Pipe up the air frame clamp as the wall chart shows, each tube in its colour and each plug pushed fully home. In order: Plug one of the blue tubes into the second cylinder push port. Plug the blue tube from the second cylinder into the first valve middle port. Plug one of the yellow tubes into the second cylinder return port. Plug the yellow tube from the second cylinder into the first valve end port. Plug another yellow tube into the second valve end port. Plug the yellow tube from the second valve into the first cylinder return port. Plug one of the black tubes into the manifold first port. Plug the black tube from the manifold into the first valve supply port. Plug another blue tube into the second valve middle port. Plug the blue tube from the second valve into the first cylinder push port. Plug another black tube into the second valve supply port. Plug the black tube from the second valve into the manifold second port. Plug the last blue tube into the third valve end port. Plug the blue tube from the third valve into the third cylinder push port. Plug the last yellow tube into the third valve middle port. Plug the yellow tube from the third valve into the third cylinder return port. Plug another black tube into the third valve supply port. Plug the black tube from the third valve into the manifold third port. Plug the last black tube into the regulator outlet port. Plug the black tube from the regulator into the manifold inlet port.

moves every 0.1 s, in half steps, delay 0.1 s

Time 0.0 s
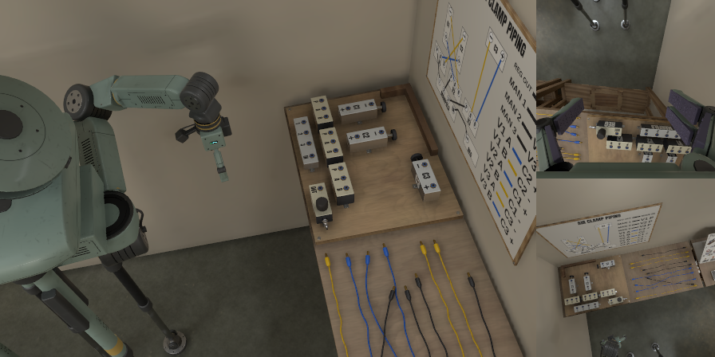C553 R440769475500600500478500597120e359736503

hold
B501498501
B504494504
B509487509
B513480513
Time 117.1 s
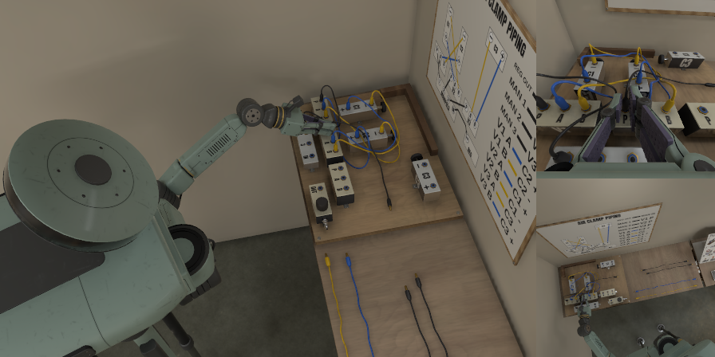C553 R511805529588547511513497401011e389805472

R506496500
hold
hold
R500500500500500500500
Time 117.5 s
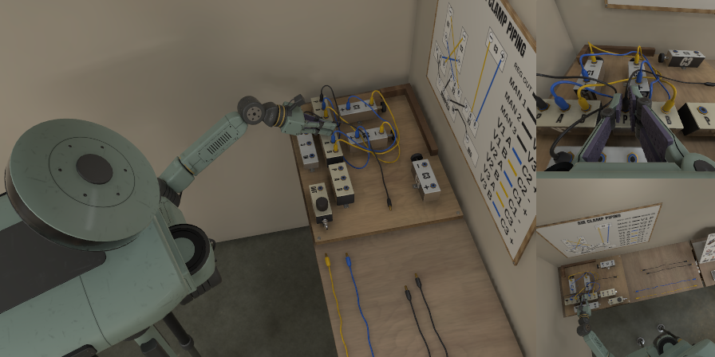C553 R511805529587549510513497401011e389803472

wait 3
R500500500500500500519
hold
hold
R500500500
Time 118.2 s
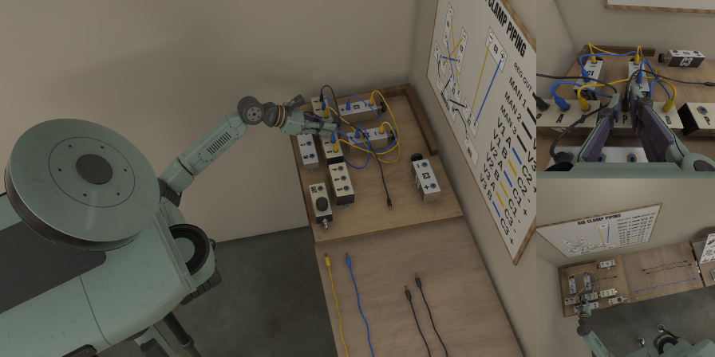C553 R511805529587549510513497401017e389804472

hold
hold
R492494499
R474478496
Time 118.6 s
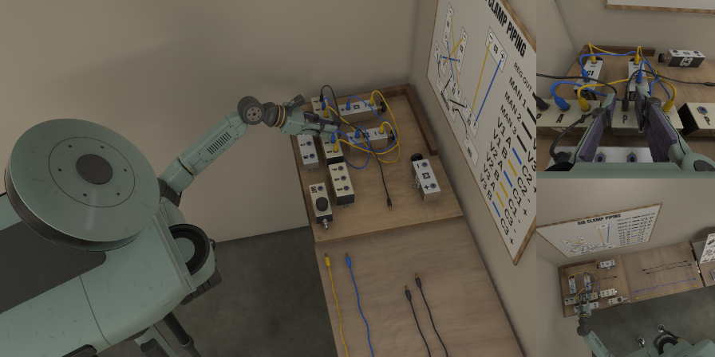C553 R511805529587549510513497401030e389804472

R467456484500496502500
R487428461497484512500
R519422438494470525500
R548444422491458535500e523370542
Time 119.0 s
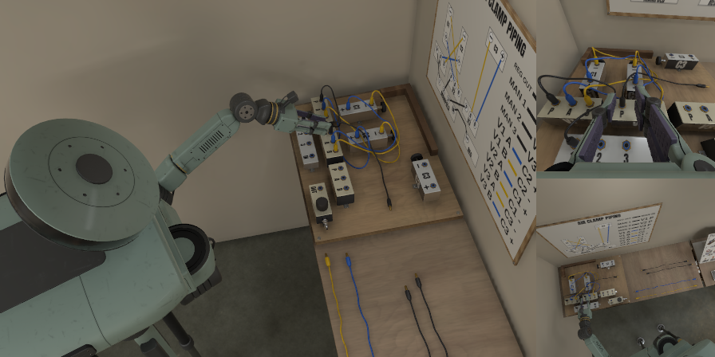C553 R507797526585552514518497402030e384798472

R564476419487452539500e570382551
R570492421481444540500
R570498423475440540500
R568500423471438538500
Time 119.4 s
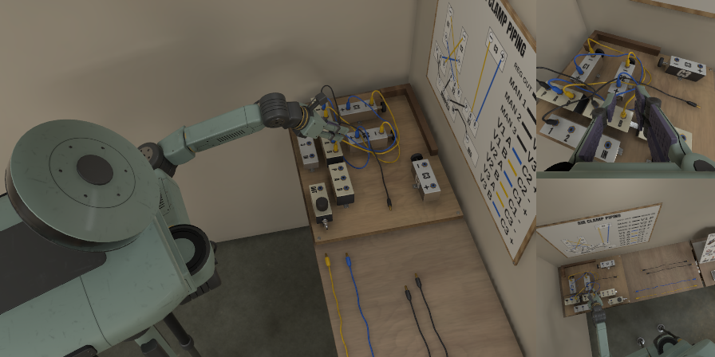C553 R520789507555576534555497417030e404765484

R567504425467436537500
R567508425462436533500
R567516425458436527500
R564532423455436521500
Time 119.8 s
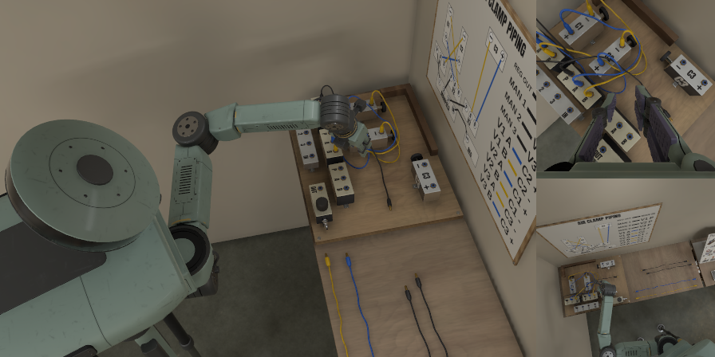C553 R534790492519594529587498450030e439752484

R563546425455438517500
R555564432459446513500e587532482
R548576442466456507500e559540488
R531572462478472502500
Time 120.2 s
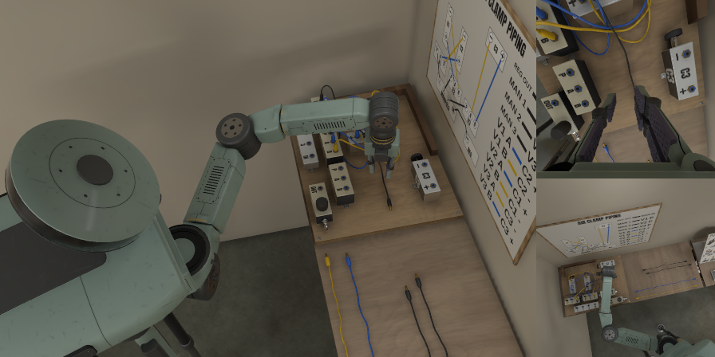C553 R545799478501600505599500486030e456755480

R518556477490486499500
R507530489
R502512496
hold
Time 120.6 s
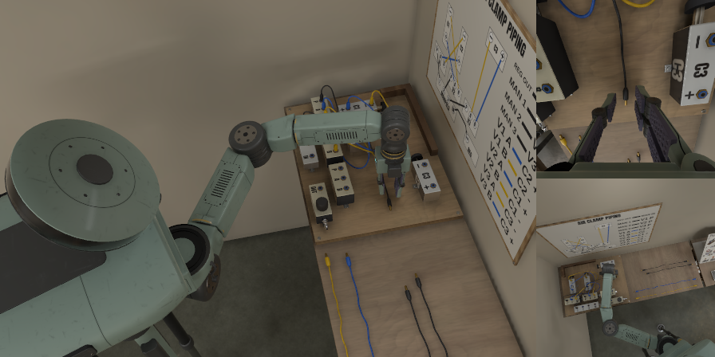C553 R550810472500600495600500499030e461761479

hold
hold
hold
R500522502498500500489
R500544506
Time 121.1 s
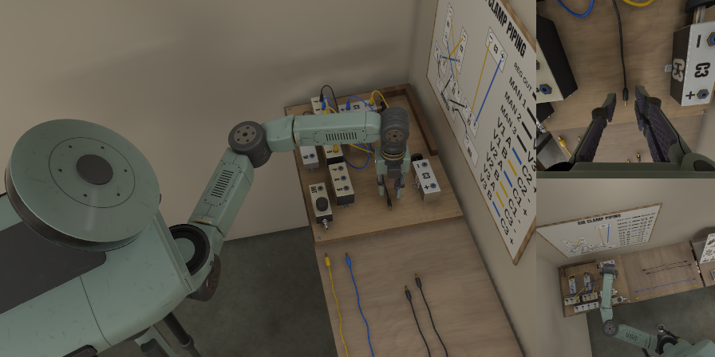C553 R550811472500600495600500499030e460762480

R500550506498498500500
R500540502
R500522498
hold
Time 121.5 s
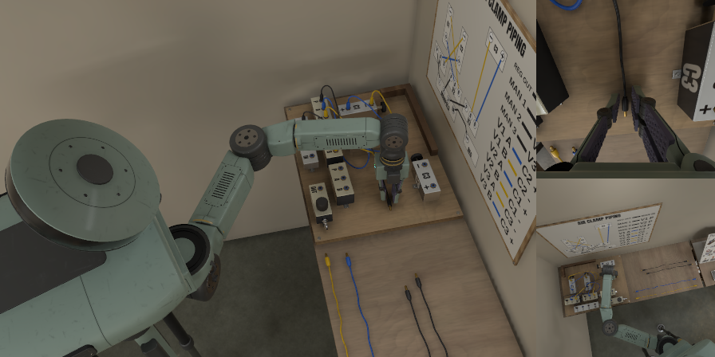C553 R550819473500600494600500500019e460766480

hold
R500500500
R500500500500500500481
hold
hold
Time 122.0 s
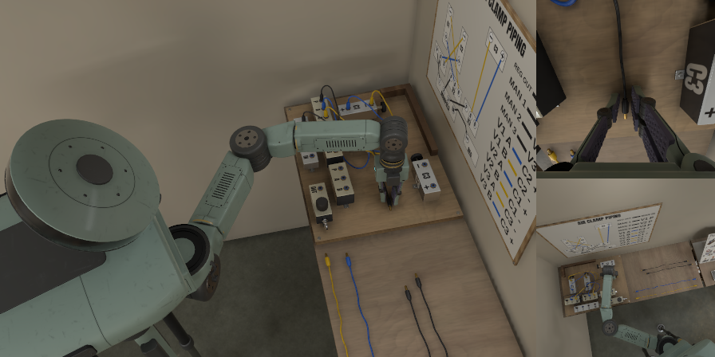C553 R550820473500600494600500500017e460767480

hold
hold
hold
R500496502
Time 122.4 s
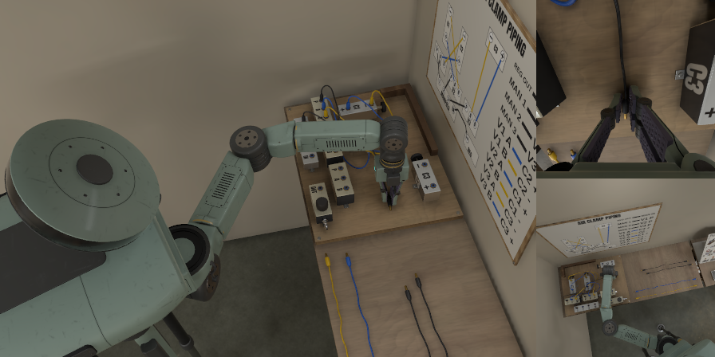C553 R550820473500600494600500500011e460767480

R498472504502502500500
R493440511504506500500
R478408526514518499500
R463390547526534498500
